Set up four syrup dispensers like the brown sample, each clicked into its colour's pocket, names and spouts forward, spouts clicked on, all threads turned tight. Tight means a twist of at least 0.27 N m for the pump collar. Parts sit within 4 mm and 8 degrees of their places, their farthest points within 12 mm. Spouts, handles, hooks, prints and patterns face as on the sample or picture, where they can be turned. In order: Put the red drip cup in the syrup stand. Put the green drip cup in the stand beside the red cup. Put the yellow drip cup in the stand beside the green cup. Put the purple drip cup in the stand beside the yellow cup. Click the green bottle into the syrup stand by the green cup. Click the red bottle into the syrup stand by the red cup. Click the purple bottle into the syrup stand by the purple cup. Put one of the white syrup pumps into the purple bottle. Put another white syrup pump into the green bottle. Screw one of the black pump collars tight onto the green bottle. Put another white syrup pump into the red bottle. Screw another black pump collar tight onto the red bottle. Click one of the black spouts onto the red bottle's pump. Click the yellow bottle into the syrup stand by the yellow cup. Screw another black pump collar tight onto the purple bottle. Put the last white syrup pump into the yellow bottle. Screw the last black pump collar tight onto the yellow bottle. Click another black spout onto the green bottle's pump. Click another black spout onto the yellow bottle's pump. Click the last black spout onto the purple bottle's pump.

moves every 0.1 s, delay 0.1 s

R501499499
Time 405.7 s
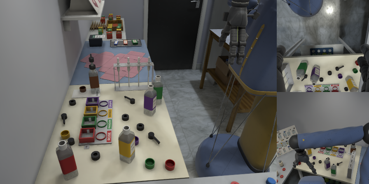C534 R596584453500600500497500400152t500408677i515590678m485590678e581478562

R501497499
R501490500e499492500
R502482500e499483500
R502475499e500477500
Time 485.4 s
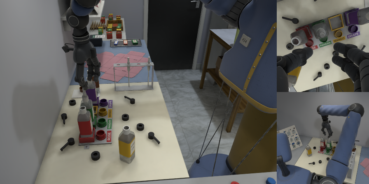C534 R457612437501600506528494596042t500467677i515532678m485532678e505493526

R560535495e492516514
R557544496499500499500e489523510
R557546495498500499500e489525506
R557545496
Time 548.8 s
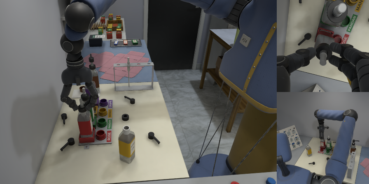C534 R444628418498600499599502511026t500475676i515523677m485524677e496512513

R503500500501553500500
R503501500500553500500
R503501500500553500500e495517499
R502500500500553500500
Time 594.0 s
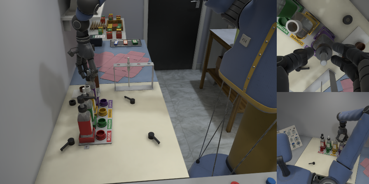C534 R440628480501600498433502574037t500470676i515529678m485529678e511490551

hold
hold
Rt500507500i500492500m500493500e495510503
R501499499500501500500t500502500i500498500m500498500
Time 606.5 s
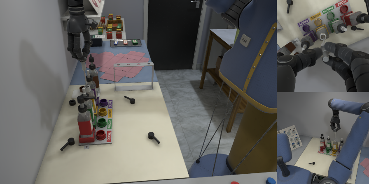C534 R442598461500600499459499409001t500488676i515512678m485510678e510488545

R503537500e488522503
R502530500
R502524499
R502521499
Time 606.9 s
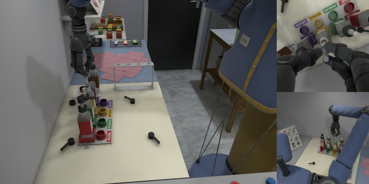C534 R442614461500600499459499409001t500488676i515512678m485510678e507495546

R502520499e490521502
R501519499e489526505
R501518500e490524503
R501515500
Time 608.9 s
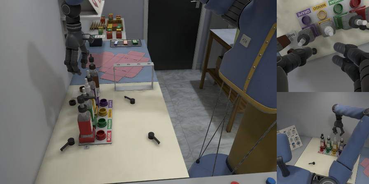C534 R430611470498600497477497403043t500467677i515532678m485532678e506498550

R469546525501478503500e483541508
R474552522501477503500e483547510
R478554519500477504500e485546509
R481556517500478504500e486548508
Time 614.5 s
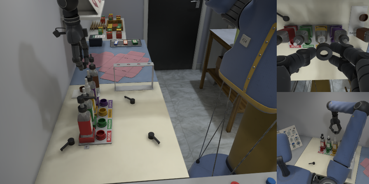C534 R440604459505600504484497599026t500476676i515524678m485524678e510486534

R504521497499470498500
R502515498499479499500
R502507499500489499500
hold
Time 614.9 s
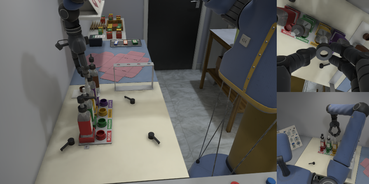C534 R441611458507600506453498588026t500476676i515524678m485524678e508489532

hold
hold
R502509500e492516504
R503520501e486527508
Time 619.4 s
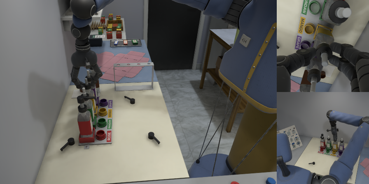C534 R442628460496600508403498476025t500475676i515523678m485523678e497517545

R501500499500504500500
hold
hold
R501499499
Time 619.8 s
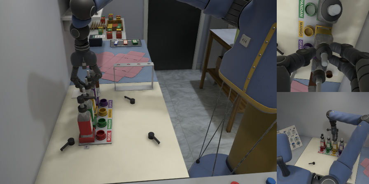C534 R442628460497600508402498482025t500475676i515523678m485523678e497516545

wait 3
Rt500506499i500496499m500495499e500499499
R502500500500498500500t500501500i500499500m500499500e502494499
R502500500499493501500t500499500i500501500m500501500e504488499
R502500500499484501500t500498500i500502500m500502500
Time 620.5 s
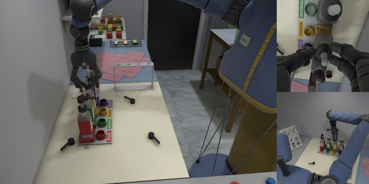C534 R442628460496600508402498480027t500475677i515524678m485524678e498513544

R502498501499469501500t500497500i500503500m500504500
R502498502499456501500t500497500i500503500e505491509
R501497502499451501500m500503500
R501497501500452501500i500502500e503499513
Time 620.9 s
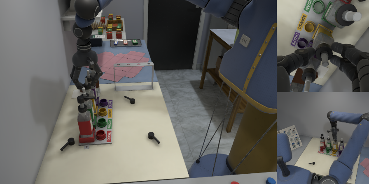C534 R442628460492600503423496437034t500471677i515527678m485528678e501508548

R501499500500452501500t500499500
R500499500500452502500e504497512
R500498501499452502500
R500497501499451502500e505494509
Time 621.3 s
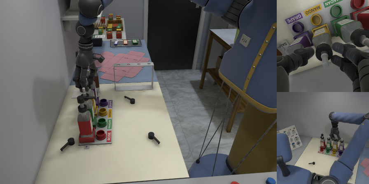C534 R442628461490599497483495402037t500470677i515529678m485529678e503507554

R500499501500450502500
R500498499500450502500e504492502
R500498499500449502500
R499498499499450502500e503492498
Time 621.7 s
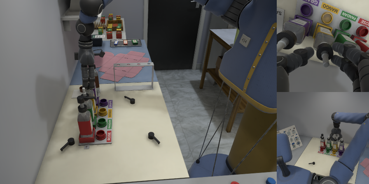C534 R441628461493599490552496415037t500470677i515529678m485529678e505502555

R499498499499450503500
R500498499500450503500e503489490
R501498499500450503500
R500497498500450503500e502488482
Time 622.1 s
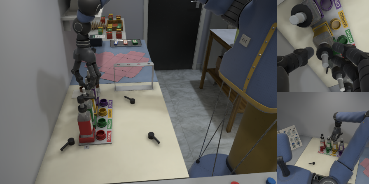C534 R441628461498599486596498471037t500470677i515529678m485529678e507497552

R500498498500449503500
R501498498500449504500
R501498498500450504500e503485473
R501498498500450504500
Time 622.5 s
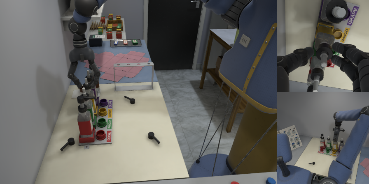C534 R441628460504599487590502543037t500470677i515529678m485529678e509490543

R501497498501451504500e502489473
R502498499501452504500e499497481
R502499499500453504500e497502486
R502499498500452504500e497503488
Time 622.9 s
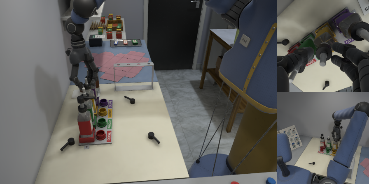C534 R441628460506599492540505592037t500470677i515529678m485529678e510486534

R503498498501453504500e497502488
R503498498501452504500e498501489
R503498498501451504500e499501491
R503498499501453504500e499502495
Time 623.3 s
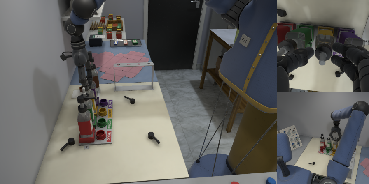C534 R441628459505600496471505596037t500470677i515529678m485529678e510485531

R503498500500462504500e497505502
R503499500500472503500e494510508
R502499500500485502500
R501499499500495501500
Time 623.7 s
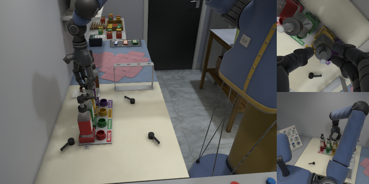C534 R442628459502600498428502570037t500470677i515529678m485529678e509487533

hold
hold
Rt500505500i500495500m500494500e495508501
R501499500500501500500t500502500i500499500m500498500e494511504
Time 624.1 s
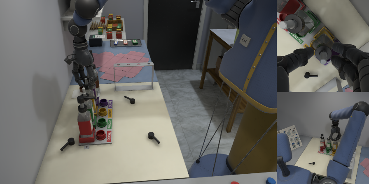C534 R442628459501600499427502568036t500470677i515529678m485529678e509487533

R501499500500507500500t500504499i500497499m500496499e494512505
R501499499500516500500t500507497i500495498m500495498
R501498499500532500500t500510497i500492498m500493498
R501498499500545500500
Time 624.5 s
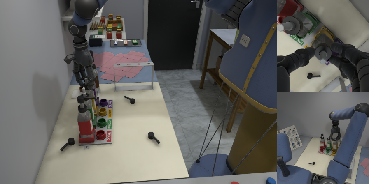C534 R442628459501600498439502579028t500474676i515524677m485524677e507491537

R501499499500551500500m500495499
R500499499500553500500t500509498m500495499e491520510
R501499500500553500500
R501499500500552500500t500510497i500494499
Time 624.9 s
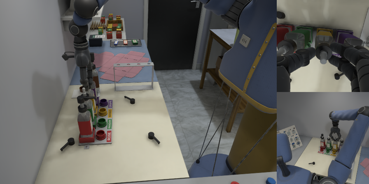C534 R442628459500600498509502600027t500474676i515523677m485523677e504498543

R501499500500552500500
R501499500500552499500e493518504
R501500500500553499500
R501499500501553500500
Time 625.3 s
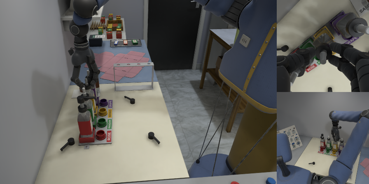C534 R441628459499600498574502567026t500474676i515523678m485523678e502505547

R502499500501553500500e493517502
R502500500500552500500
R502499500500552500500
R502500500500552500500e494516500
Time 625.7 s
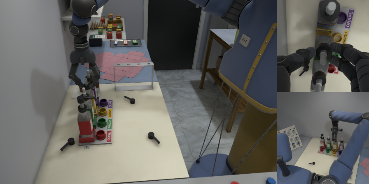C534 R441628460498600500600502496026t500474676i515523678m485523678e500512549

R503500500501550500500
R503499500501550500500
R503499499500550500500e495515500
R503500499500551500500
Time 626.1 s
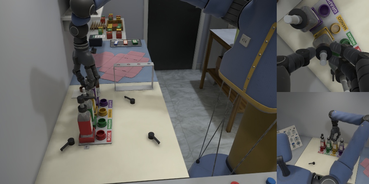C534 R441628460499600502572502430026t500474676i515523678m485523678e498517549

R503499499500550500500
R503499499500549500500e496514499
R503500499500550500500
R503499498500551500500
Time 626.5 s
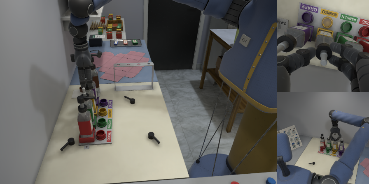C534 R441628460500600502507502400026t500475676i515523678m485523678e497522550

R502500498500549499500e496513498
R502500498500547499500
R502499498500546500500e498505498
R502499498501548500500
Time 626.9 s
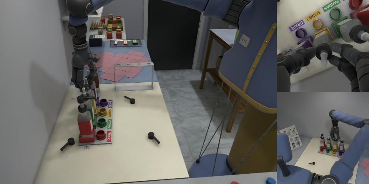C534 R442628460501600501440502420026t500475676i515523678m485523678e496526551

R502499498501548500500e498507499
R502500498500542500500e500500499
R502499498500533500500e503488498
R502499499500519500500e502488496
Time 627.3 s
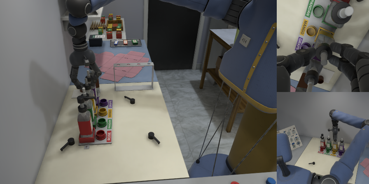C534 R442628460502600500404502472026t500475676i515523678m485523678e496524551

R501499498
hold
hold
R501499499500500500500
hold
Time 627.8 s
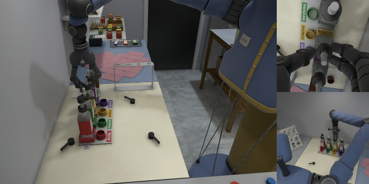C534 R442628460502600500402502483026t500475676i515524678m485523678e497522550

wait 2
Rt500508498i500494498
Rt500504499i500497499m500497499e500499498
R501499499500499500500t500500499i500501500m500501500
R502499499500493500500t500499500i500502500m500502500e501494497
R502499499500484500500t500498500i500503500m500503500
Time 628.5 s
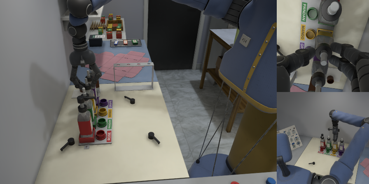C534 R442628460502600500402502479029t500473676i515525678m485525678e497520550

R501498499500470500500t500497500i500503500m500504500
R501498500500458500500
R501498501500451501500i500502500e503487494
R502498501500450501500t500499500
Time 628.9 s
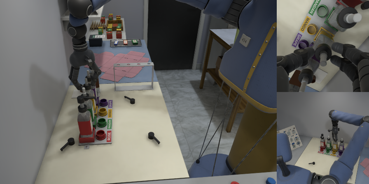C534 R442629460501600501428502431035t500470676i515528678m485528678e498516548

R502497500500449500500i500501500m500501500
R501498500500448500500i500501500e502489492
R500499500500449500500
R500498499500447500500e504486492
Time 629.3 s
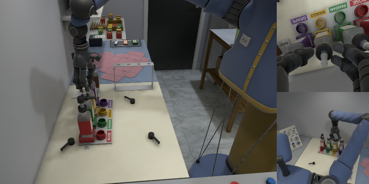C534 R442629460500600502494502400036t500470676i515529678m485529678e500510546

R500498500500447500500
R501498499500448500500
R501498499500448500500e504487493
R501498499500448501500
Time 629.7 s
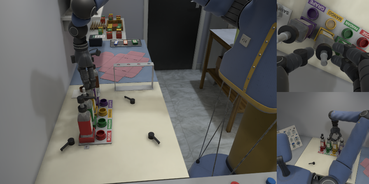C534 R441629460500600502564502424037t500470676i515529678m485529678e502503543

R500498499500447501500e505486492
R501498499500447500500
R501498499500447500500e506485490
R501498498500447500500
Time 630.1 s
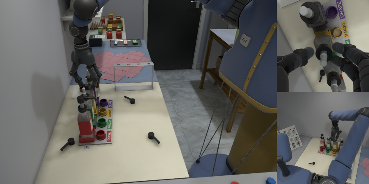C534 R441628460498600501599502490037t500470676i515529678m485529678e505496540

R501498499500448500500
R501498498499447500500e506487489
R501498499499448500500
R502497499500449501500
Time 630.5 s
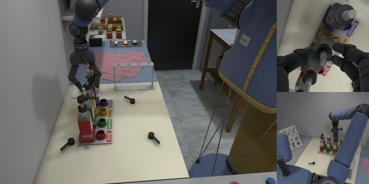C534 R441628460499600499579501562037t500470676i515529678m485529678e508489535

R502498499500450501500
R502498499500451500500
R502499499500451500500e501496491
R502498499500452500500e498501496
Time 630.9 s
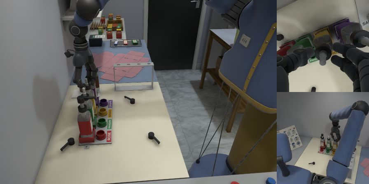C534 R441628459500600499518501598037t500470676i515529678m485529678e510484530

R502498500500453500500e497504499
R502498500500453500500e497505499
R502498499500452500500e497505499
R502498499500459500500e495508502
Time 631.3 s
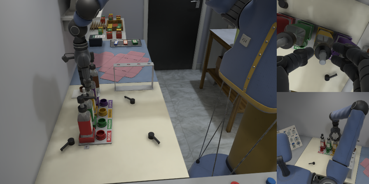C534 R442628460501600499451502587037t500470676i515529678m485529678e510484530

R502499499500469500500e493513506
R501499500500482500500
R501499499500493500500
hold
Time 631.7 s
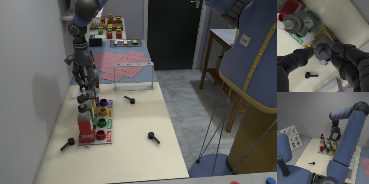C534 R442628460502600499427502569037t500470676i515529678m485529678e509486532

R502499499500500500500
R502499499t500502500i500498500m500498500e496507502
Rt500510500i500489500m500490500e495509504
Rt500504499i500497499m500497499
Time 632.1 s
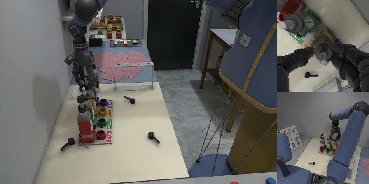C534 R442628459502600499427502568031t500473676i515526678m485526678e509488533

R501498499500506500500t500511496i500492497m500492497e495510505
R501498499500514500500t500519492i500487495m500487495
R501499500500528500500t500522490i500484494m500483494
R501499500500542500500t500523491i500484495m500483495
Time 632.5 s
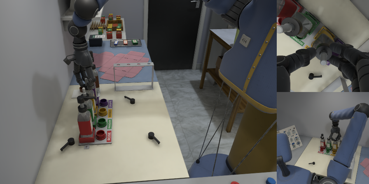C534 R442628459501600498443502582025t500476675i515522677m485523677e507491536

R501499500500550500500
R501499500500552500500e491520511
R501499500500552500500
R501499500501551500500
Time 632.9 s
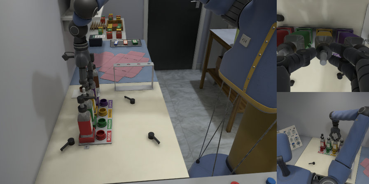C534 R441628459500600498513502599024t500476675i515522677m485523677e504498543

R502500500500552500500
R502500500500552500500e493518506
R502500500500552500500
R502500500500551499500
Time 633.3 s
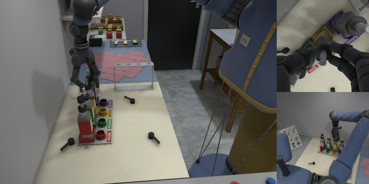C534 R441628460498600499578502563024t500476675i515522677m485523677e502505547

R502500500500551499500e493519503
R502500500500552500500
R502500499501552500500
R502500500501552500500e494516499
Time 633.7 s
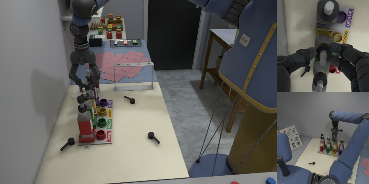C534 R441628460498600500600502493024t500476675i515522677m485523677e500512549

R503500499500552500500
R503500499500552500500e495515500
R503500500500551499500
R503500499500551499500
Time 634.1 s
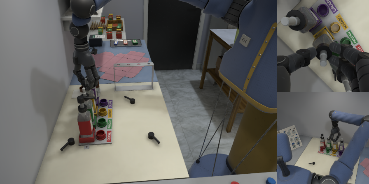C534 R441629460499600501568502427024t500476675i515522677m485523677e498517550

R502500499500552500500e495515498
R503500499501553500500
R503501498501552500500
R502501498500551500500e496514500
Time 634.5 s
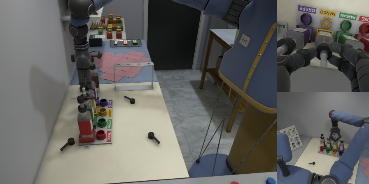C534 R442629460500600502499502400024t500476675i515522677m485523677e497523550

R502501499500551500500
R502501498500549500500
R502501498500548500500m500483493e498507499
R502501498500544500500e500498498
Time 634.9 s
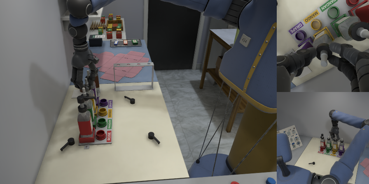C534 R442629460501600501434502425023t500477675i515522677m485523677e496526551

R501500498500538500500e501490494
R500501499500528500500e502488495
R500501501500515500500i500489496m500479493
R499500502
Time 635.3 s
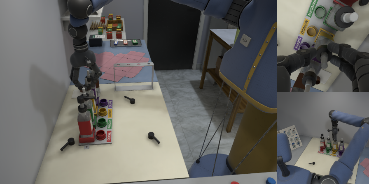C534 R443629459502600501410502457023t500477675i515518676m485526677e497521549

hold
Ri500492497
R499500502500503500500t500526489i500489496m500474491e500499498
R499499502500509500500t500527487i500488495m500473490e501493496
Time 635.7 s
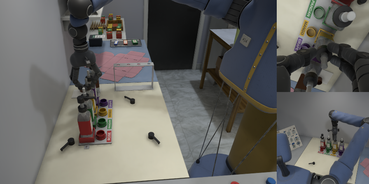C534 R442629459502600500409502458023t500477675i515517676m485526677e497521550

R499499502501514500500e502489493
R499499503501516500500m500472490e503486494
R498498503500515500500i500489496e503488495
R498498504500510501500t500526488m500472489
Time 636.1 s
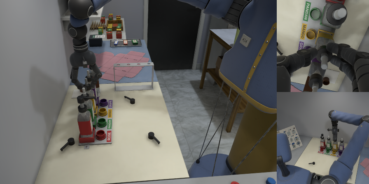C534 R442629458503600500403503477020t500478674i515515675m485526678e498515548

Ri500487494m500475491
hold
hold
R499499505501507500500
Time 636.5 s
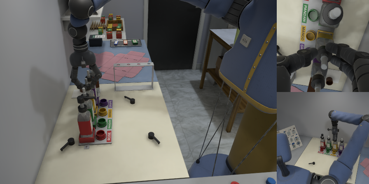C534 R442629458502600500402502480020t500478674i515514675m485526678e498515548

R499499505501512500500
R499499505501510501500
R499499505500505501500
R499499506
